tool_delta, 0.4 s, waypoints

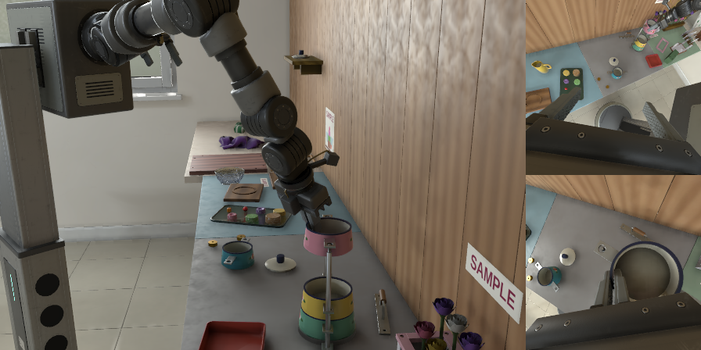R 101 431 1071, 29 88 37, 64 11 -76, 5. L -292 127 1619, 48 78 -40, -56 -8 -83, 110. Base. Camera 659, 0 28 96, 100 2 0

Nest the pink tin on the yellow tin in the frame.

R495501509499500501495 L500500500 B500500500
